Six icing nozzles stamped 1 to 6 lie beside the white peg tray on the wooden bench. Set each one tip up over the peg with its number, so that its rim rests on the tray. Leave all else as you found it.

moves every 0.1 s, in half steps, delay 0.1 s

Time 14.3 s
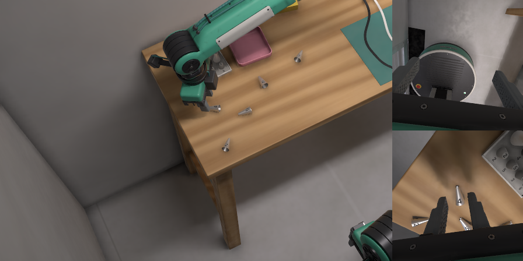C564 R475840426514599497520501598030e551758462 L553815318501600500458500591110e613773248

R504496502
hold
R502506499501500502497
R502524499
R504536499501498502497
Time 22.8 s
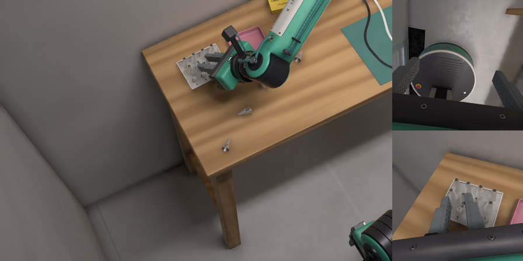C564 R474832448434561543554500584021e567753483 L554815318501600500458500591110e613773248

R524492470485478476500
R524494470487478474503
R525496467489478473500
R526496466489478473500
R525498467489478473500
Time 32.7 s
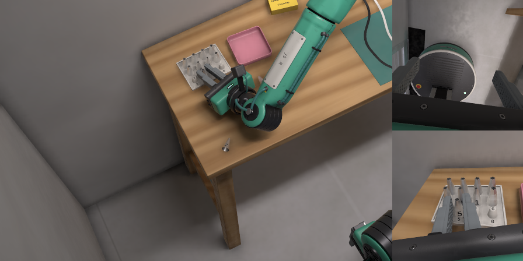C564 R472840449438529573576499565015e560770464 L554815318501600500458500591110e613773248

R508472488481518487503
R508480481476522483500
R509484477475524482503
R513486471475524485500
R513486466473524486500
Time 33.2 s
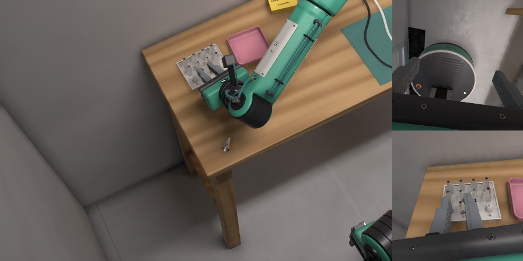C564 R474833445455549574585500552019e558767465 L554815318501600500458500591110e613773248

R514488463471524487500
R514490460473524489504
R516494456473524489500
R516494453471522490500
R516496453471522493500
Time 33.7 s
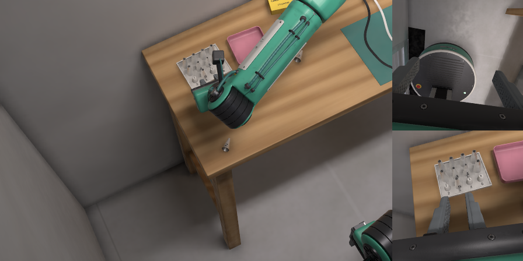C564 R477831435478572566595500532023e555767461 L554815318501600500458500591110e613773248

R518498452469524494503
R518500452471524496500
R516500451471522496500
R515504452469522497500
R515506455470524498503
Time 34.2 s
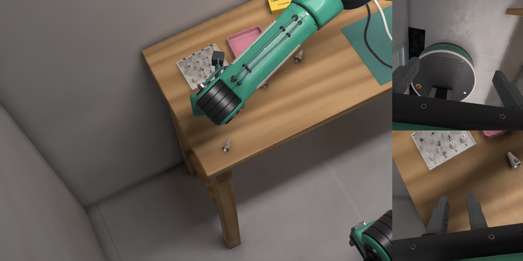C564 R481831421495589546599500511026e555770457 L554815318501600500458500591110e613773248

R516508456470524501500
R514508457470522501500
R514510463471522503500
R512512467470524504500e515512509
R510514471469522507500
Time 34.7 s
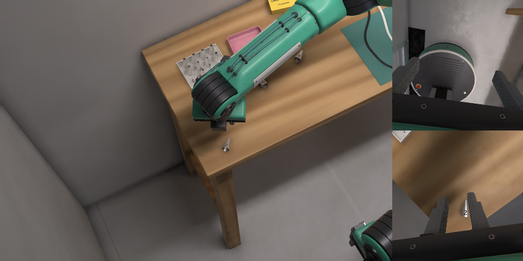C564 R485834410502598519599500488029e558775456 L554815318501600500458500591110e613773248

R508514475471522508500
R509518482471522508500
R507520489471522508500
R503514495479516506500
hold
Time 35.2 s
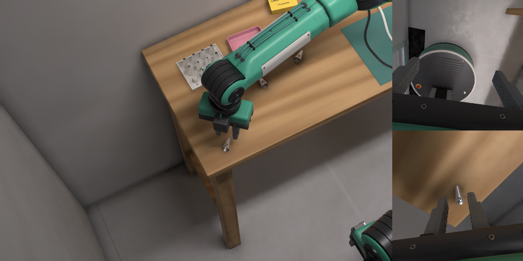C564 R486839404497599490594500467029e566779462 L554815318501600500458500591110e613773248

R502498499498502501500
hold
R504498499500500500497
R503512500500494500500
R503532503500488500497
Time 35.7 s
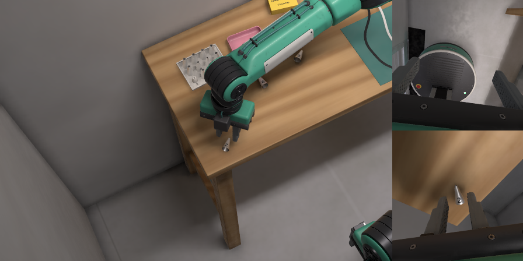C564 R486840404495599487593500464026e567780463 L554815318501600500458500591110e613773248

R504536502500490500500
R503526500501496502497
R503514500
hold
hold
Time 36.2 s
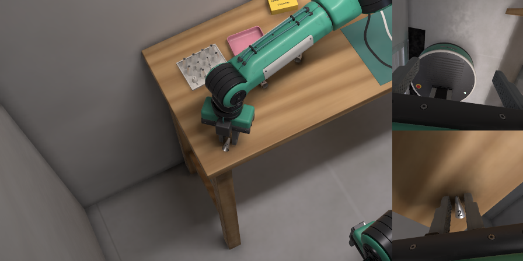C564 R486847404496599487595500470020e568782461 L554815318501600500458500591110e613773248

R503498500500500500497
hold
R502496499500500500497
hold
R504496499500500500497
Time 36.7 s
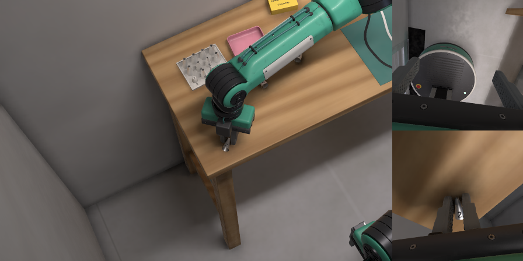C564 R486848404496599487595500470014e568782461 L554815318501600500458500591110e613773248

R504498499
R503498500500500500497
hold
hold
hold
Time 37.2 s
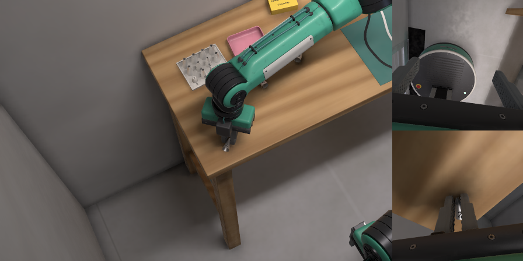C564 R487848404496599487595500470010e568782461 L554815318501600500458500591110e613773248

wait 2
R502478499503500500500
R502462499506496498500
R500458503515488496500
R498462507525482495500
R496466514529480494500
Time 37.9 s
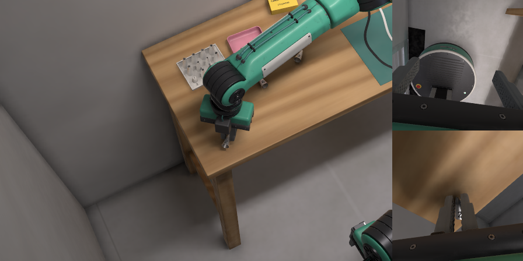C564 R486842405498600492597500474010e565779461 L554815318501600500458500591110e613773248

R494468518531480493500
R493470523532480495500
R491474528530480496500
R488476533530480499500
R487478534531480500500
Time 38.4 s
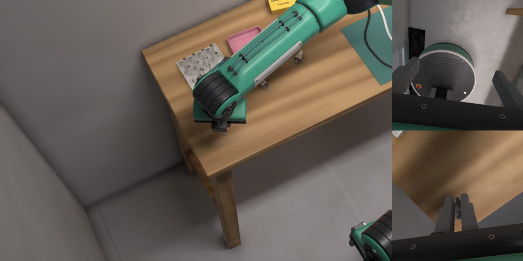C564 R484834411502598521600500493010e557774456 L554815318501600500458500591110e613773248

R486482537531480500500
R485484538530478502500
R484486541531478503500
R484486541529480504500
R484490541531480506500
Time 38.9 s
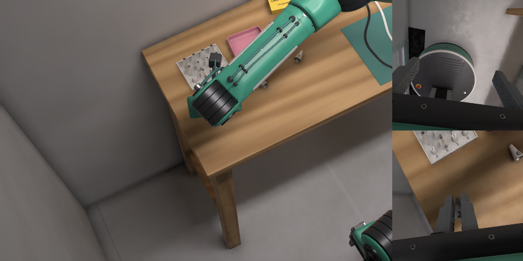C564 R479830421493588548599500514010e553769455 L554815318501600500458500591110e613773248

R484492541531480506500
R484494541529480507500
R486494540529478510500
R488498536529478510500
R488500533529480513500
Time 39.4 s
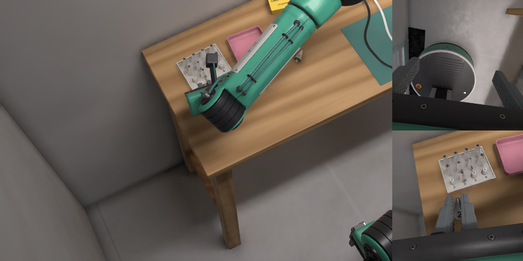C564 R474829433477570567595500533010e553767458 L554815318501600500458500591110e613773248

R487500529529480513500
R489502524527478514500
R492504519527478514500
R496504514524480514500
R498502507515488509500
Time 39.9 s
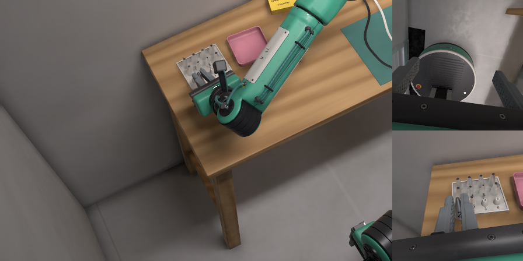C564 R470830441455547576586500551010e555767460 L554815318501600500458500591110e613773248

hold
R502498499501500502500
hold
R504496499
hold
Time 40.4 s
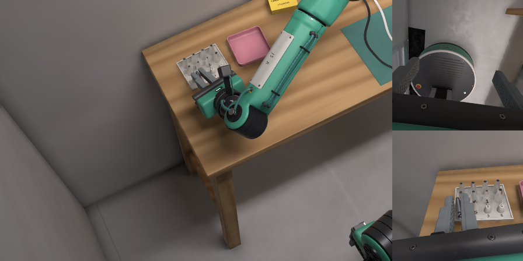C564 R470831441449539577583500555010e556768460 L554815318501600500458500591110e613773248

R500498503
R489506522507500505500
R478514539512498508500
R482522532512498508500
R491526515508500506500
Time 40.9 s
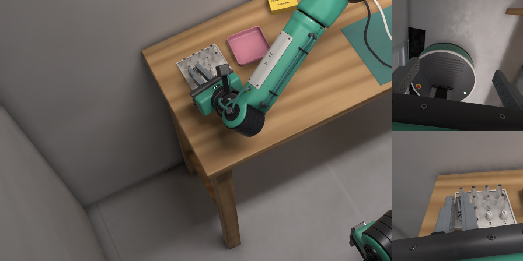C564 R467833446448534578583500556010e556769459 L554815318501600500458500591110e613773248

R500524503
R503518497501498502500
R504514499
R504512499500500500500
R503508497
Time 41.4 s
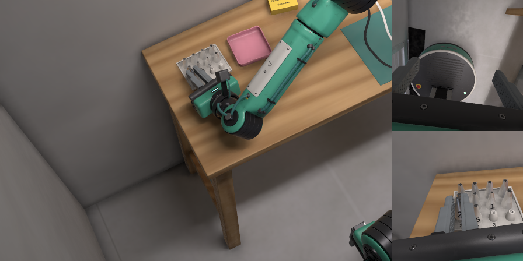C564 R466840448446529579583500556010e556773455 L554815318501600500458500591110e613773248

R503506497
R503506495
R505508493
R506508492
R506508495
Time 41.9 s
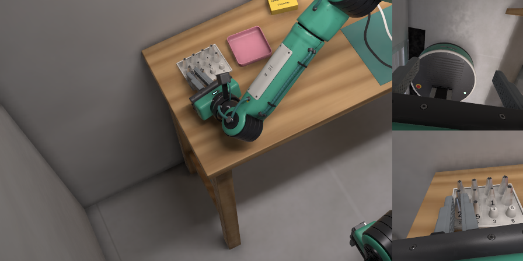C564 R466841447446529579583500556010e556774454 L554815318501600500458500591110e613773248

R505504496
R504500499
hold
hold
hold
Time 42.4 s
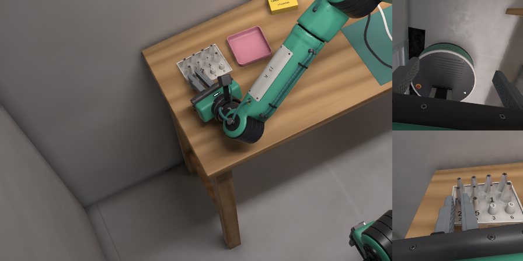C564 R467841447446529579583500556010e556774454 L554815318501600500458500591110e613773248

R502496499500500500500
hold
hold
hold
R504496499500500500503
hold
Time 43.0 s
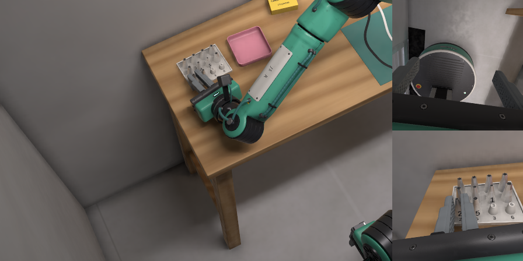C564 R466841447446529579583500556010e556774454 L554815318501600500458500591110e613773248

hold
R506482498499500498500
R508462494496500498503
R509460492487502493500
R513470494477504485500
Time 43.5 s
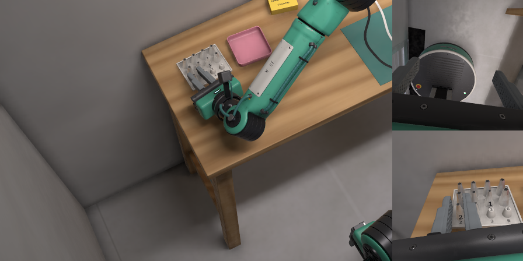C564 R467837446447532578583500556016e556772457 L554815318501600500458500591110e613773248

R520476496472504481500
R529480497469504481504
R534484498469504481500
R540488498469504481500
R546490499469506481500
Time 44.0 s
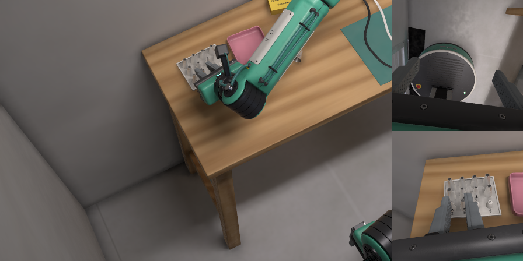C564 R474832445458561567585500553020e559764468 L554815318501600500458500591110e613773248

R548492499469506481504
R551496500468504480500
R554498500468504480500
R554500500468504482500
R554502500468504482504
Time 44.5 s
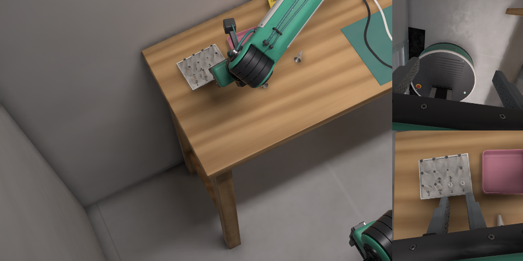C564 R488831445473584547587500550024e565756480 L554815318501600500458500591110e613773248

R552506501468506482500
R550508501468506482500
R547512501468504482500
R544514500468504482500
R537516501468504482500
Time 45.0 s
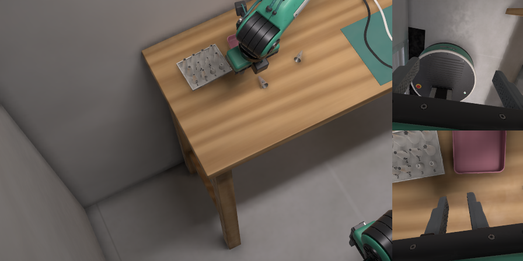C564 R501833445490598519589500546028e572747490 L554815318501600500458500591110e613773248

R531518500466504484500
R524522501466504484500
R517524502467504485500
R510516500477504491500
R504504499491502495500
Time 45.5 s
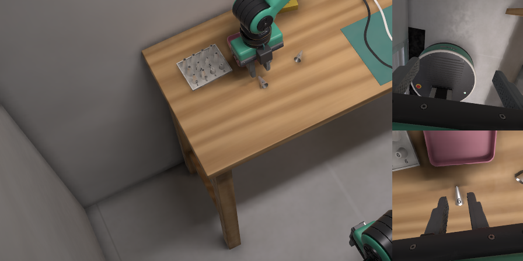C564 R507839445505599489591500542028e576743494 L554815318501600500458500591110e613773248

hold
hold
R502518499501500502497
R502538499501502502500
R502536499500502500497
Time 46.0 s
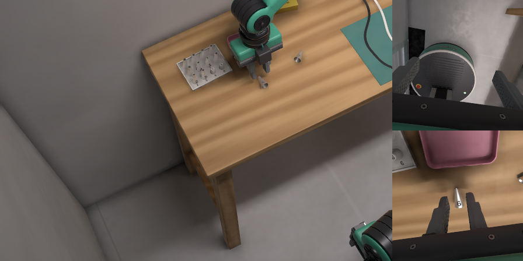C564 R507843445506599487591500542025e576744494 L554815318501600500458500591110e613773248

R503524500
R504510499501500502497
R504502499
hold
R502498499500500500497
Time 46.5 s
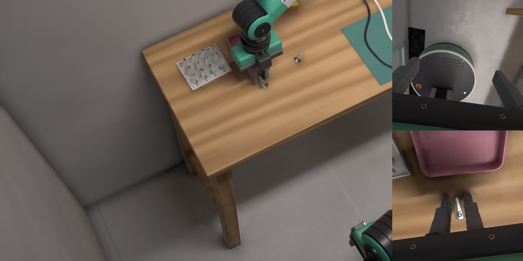C564 R507848445505599487591500541019e576748492 L554815318501600500458500591110e613773248

hold
R502496499500500500497
R503496500
R503496500500500500497
hold
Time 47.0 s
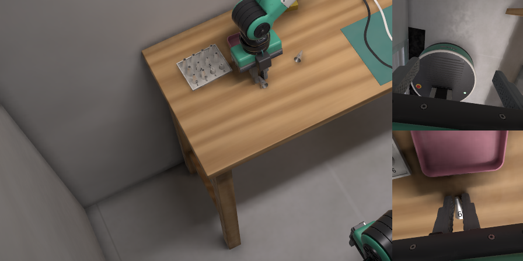C564 R507848445506599487591500541011e576748492 L554815318501600500458500591110e613773248

R502498499500500500497
hold
hold
hold
R503478500503500503500
R502460499508498504500
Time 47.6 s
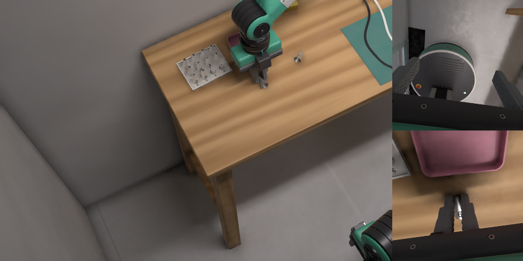C564 R507848445506599487591500541011e576748492 L554815318501600500458500591110e613773248

R499454498518496509500
R494456499529496513500
R492460499534496516500
R487466500534496516500
R483470501532496518500
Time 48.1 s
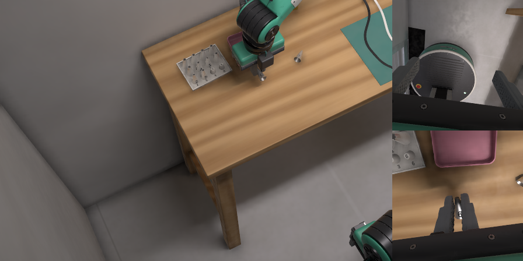C564 R505837445496600507590500544011e575744493 L554815318501600500458500591110e613773248

R481474502532496518500
R480478504534494516500
R477478500534494516500e478522476
R476482502534496519500
R474486503534496519500
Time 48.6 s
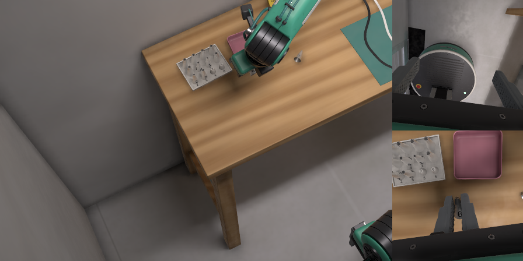C564 R500831446480591537588500548011e571748489 L554815318501600500458500591110e613773248

R475490505532494518500
R475492505531494519500
R477494506532496520500
R479498506532496520500
R482502507532494520500
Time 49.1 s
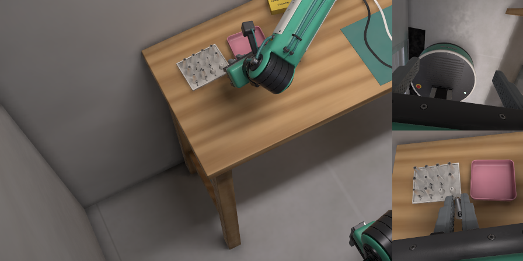C564 R492829447463571560585500552011e567756482 L554815318501600500458500591110e613773248

R484502508532494520500
R486504509532496520500
R491506508529496520500
R497502503519496513500
hold
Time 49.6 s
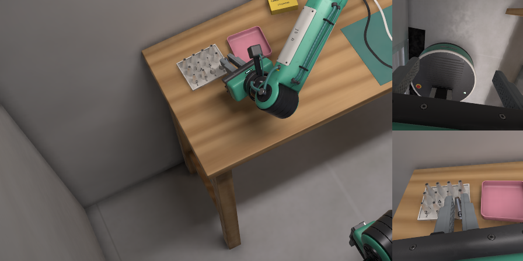C564 R487831450449542575583500556011e564764475 L554815318501600500458500591110e613773248

hold
R503498500
hold
hold
R491502515505500503500
R483508529509500505500
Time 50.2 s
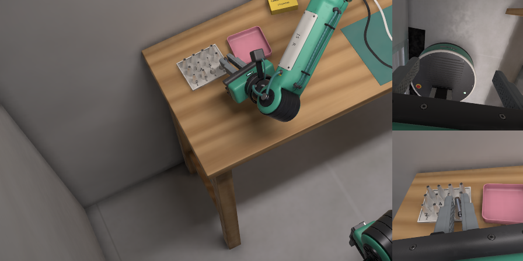C564 R487831450448539576583500556011e564765474 L554815318501600500458500591110e613773248

R483514529509500505500
R488518520509500505500
R495520509507500505500
R500518503504500505500
R501516502
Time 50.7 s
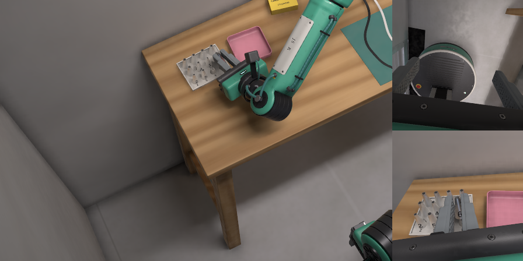C564 R482836456447530579583500556011e564768471 L554815318501600500458500591110e613773248

R503518500
R504516499
R504512499
R503508497
R505508496
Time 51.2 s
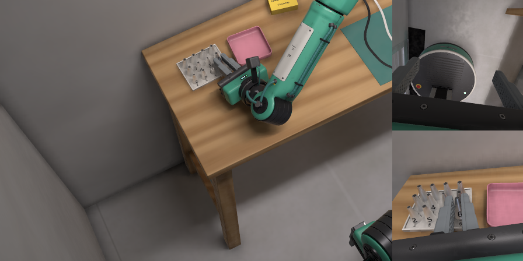C564 R483841456446529579583500556011e564771469 L554815318501600500458500591110e613773248

R503510495
R503510495
R505510493
R505510493
R505506496497498497507
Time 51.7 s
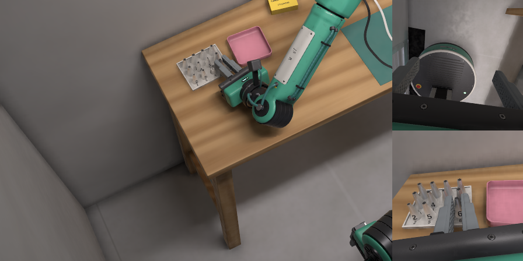C564 R483841455446528580583500556011e564772468 L554815318501600500458500591110e613773248

R502500499
R502500499499500498500
hold
hold
hold
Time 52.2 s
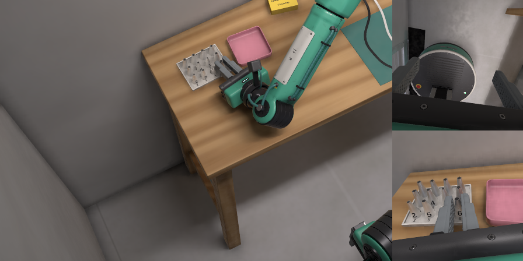C564 R483842455446529579583500556011e564772468 L554815318501600500458500591110e613773248

hold
hold
R502498499500500500500
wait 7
R502496499500500500510
R502496499500500500503
R504492499
R508474494496502498500
R511460491492504496500
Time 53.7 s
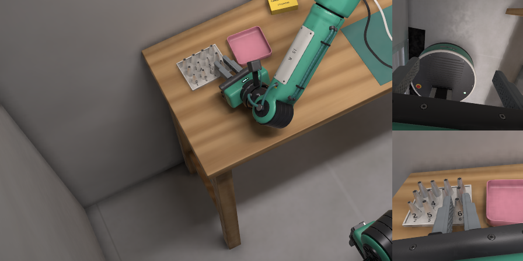C564 R484841455447529579583499556014e564772468 L554815318501600500458500591110e613773248

R511464494485512491500
R516476497479520486504
R521482501476522486500
R528484503474524487500
R535486502471524487500
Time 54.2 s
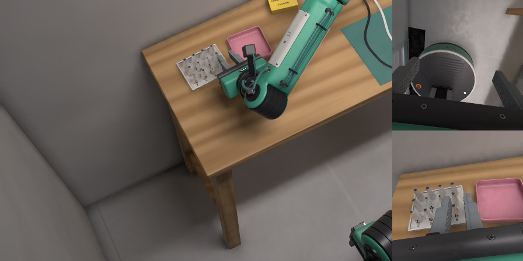C564 R487834454462548579590500543018e564766473 L554815318501600500458500591110e613773248

R539486504471522490503
R543488506471522490500
R549490506470524491500
R552494507471524493500
R553496508472524494503
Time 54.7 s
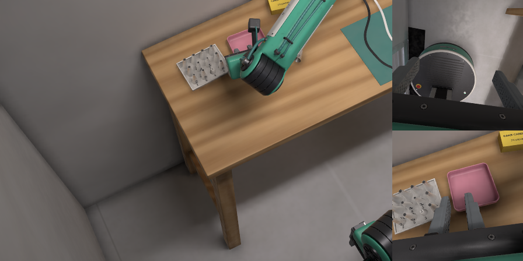C564 R499831455484572568597500523021e568760480 L554815318501600500458500591110e613773248

R553496508471524496500
R554498510469522497500
R556500511470522498500
R556502509469522500504
R553504508469522500500
